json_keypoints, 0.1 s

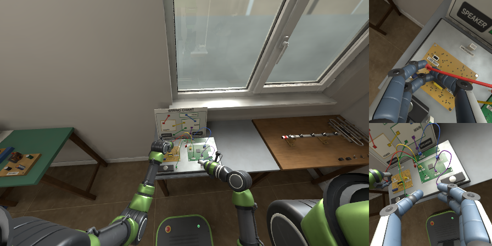R 403 -154 1003, 62 5 -79, -22 -95 -23, 28, tips 0 -23 145, 12 22 146, -12 21 147. L 584 110 849, 29 28 -91, 53 -84 -8, 0, tips 0 7 142, 12 -14 148, -12 4 141. Base. Camera 111 -6 1668, 67 -5 -74, -7 -100 0
{"right": {"points": [328.9, -159.8, 1097.4, 408.3, -131.7, 1008.6, 397.6, -176.7, 997.6], "thumb": [0.0, -23.1, 145.1], "index": [11.5, 21.6, 146.3], "middle": [-11.5, 21.4, 146.5]}, "left": {"points": [548.3, 76.8, 958.2, 589.0, 101.9, 847.7, 578.3, 118.7, 849.4], "thumb": [0.0, 6.9, 142.4], "index": [11.5, -14.4, 147.8], "middle": [-11.5, 4.1, 141.1]}, "base": [0.0, 0.0, 0.000]}

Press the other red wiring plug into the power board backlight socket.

{"right": {"points": [328.9, -159.8, 1097.4, 408.2, -131.9, 1008.5, 397.7, -176.5, 997.6], "thumb": [0.0, -23.0, 145.1], "index": [11.5, 22.1, 146.1], "middle": [-11.5, 20.9, 146.7]}, "left": {"points": [548.9, 75.2, 968.1, 588.9, 101.9, 857.7, 578.4, 118.8, 859.8], "thumb": [0.0, -16.9, 127.7], "index": [11.5, 14.5, 133.6], "middle": [-11.5, 14.9, 134.3]}, "base": [0.0, 0.1, 0.000]}
